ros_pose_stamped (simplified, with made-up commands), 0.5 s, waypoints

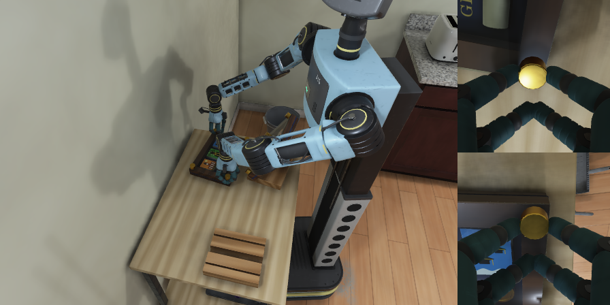R 433 -373 59, -5 2 -100, -36 -93 0, 18, tips 18 -17 130, 19 18 130, -19 5 128, -19 -5 128. L 395 -62 58, 1 5 -100, -98 22 0, 17, tips 18 16 129, 19 -18 131, -19 -5 127, -19 5 127. Base. Camera 386 748 1089, 0 -68 -73, -100 2 -2
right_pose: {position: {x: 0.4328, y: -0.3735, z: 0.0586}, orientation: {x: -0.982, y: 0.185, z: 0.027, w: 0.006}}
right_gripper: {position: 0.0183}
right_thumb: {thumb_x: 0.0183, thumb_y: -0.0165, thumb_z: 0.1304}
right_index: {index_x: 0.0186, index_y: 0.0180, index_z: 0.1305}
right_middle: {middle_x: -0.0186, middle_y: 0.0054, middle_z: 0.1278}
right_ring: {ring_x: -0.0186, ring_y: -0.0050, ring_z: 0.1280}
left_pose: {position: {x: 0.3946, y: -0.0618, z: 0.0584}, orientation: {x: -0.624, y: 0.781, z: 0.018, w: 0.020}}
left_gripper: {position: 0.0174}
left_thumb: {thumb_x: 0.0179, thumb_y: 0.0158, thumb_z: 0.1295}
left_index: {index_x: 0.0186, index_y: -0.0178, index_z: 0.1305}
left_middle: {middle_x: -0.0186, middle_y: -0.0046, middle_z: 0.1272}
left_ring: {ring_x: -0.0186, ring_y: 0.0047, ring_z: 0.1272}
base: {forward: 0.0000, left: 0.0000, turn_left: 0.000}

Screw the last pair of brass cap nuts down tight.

right_pose: {position: {x: 0.4369, y: -0.3688, z: 0.0588}, orientation: {x: -0.936, y: 0.352, z: 0.023, w: 0.008}}
right_gripper: {position: 0.0031}
right_thumb: {thumb_x: 0.0185, thumb_y: -0.0003, thumb_z: 0.1227}
right_index: {index_x: 0.0186, index_y: -0.0064, index_z: 0.1179}
right_middle: {middle_x: -0.0186, middle_y: -0.0133, middle_z: 0.1157}
right_ring: {ring_x: -0.0186, ring_y: 0.0140, ring_z: 0.1158}
left_pose: {position: {x: 0.4010, y: -0.0634, z: 0.0595}, orientation: {x: -0.481, y: 0.876, z: 0.013, w: 0.023}}
left_gripper: {position: 0.0025}
left_thumb: {thumb_x: 0.0189, thumb_y: -0.0008, thumb_z: 0.1220}
left_index: {index_x: 0.0186, index_y: 0.0078, index_z: 0.1170}
left_middle: {middle_x: -0.0186, middle_y: 0.0139, middle_z: 0.1147}
left_ring: {ring_x: -0.0186, ring_y: -0.0138, ring_z: 0.1147}
